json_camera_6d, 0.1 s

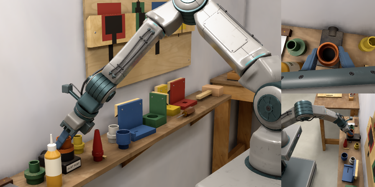R -235 146 1144, -55 72 41, 36 -24 90, 46. Camera 512, -1 -97 -25
{"arm": {"position": [-0.235, 0.146, 1.144], "rotation": [-0.750, -0.648, 0.132, 0.362, -0.236, 0.902], "gripper": 0.046}}

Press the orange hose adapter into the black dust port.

{"arm": {"position": [-0.235, 0.146, 1.144], "rotation": [-0.757, -0.639, 0.134, 0.362, -0.240, 0.901], "gripper": 0.062}}
